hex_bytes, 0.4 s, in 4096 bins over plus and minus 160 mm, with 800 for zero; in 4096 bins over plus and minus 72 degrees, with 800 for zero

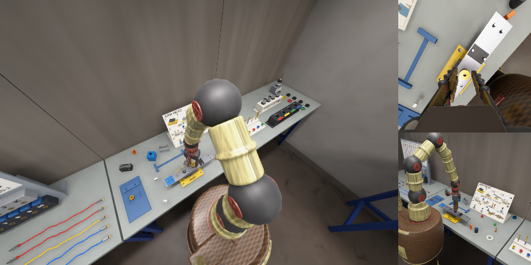R -41 849 402, 0 100 0, 94 0 -33, 37. Base. Camera 1820, 0 78 62, 100 0 0

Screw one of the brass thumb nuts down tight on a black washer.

8058068087FF7FC2B9B8F800800800
